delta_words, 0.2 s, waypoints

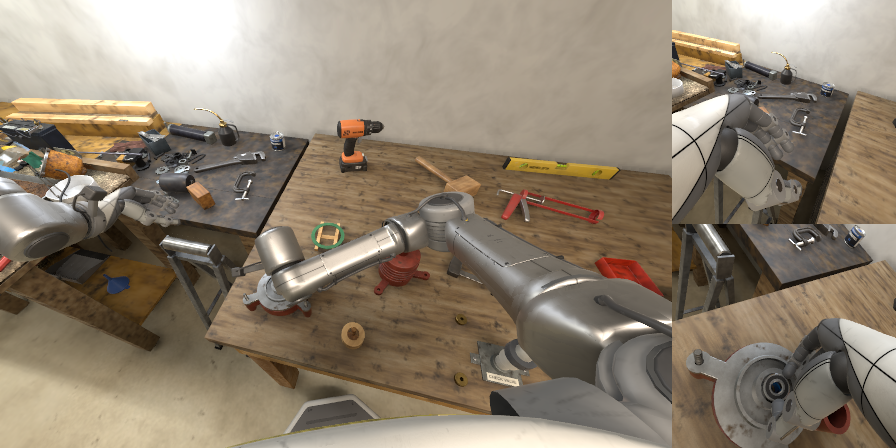R -145 607 318, 2 97 -24, -24 23 94, 17, tips 16 27 122, 18 71 123, 7 49 68, -11 46 60. L -388 423 398, 54 77 35, 54 0 -84, 34, tips 14 -26 134, 26 -76 135, 7 -76 136, -11 -43 71. Base. Camera 688, 0 76 66, 100 0 0

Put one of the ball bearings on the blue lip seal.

R down 1 tipaway 0 open 5t499498500i499507501m500500500r500499500 L right 0 close 1t500500500i500500500m500500500r500500499 B500500500
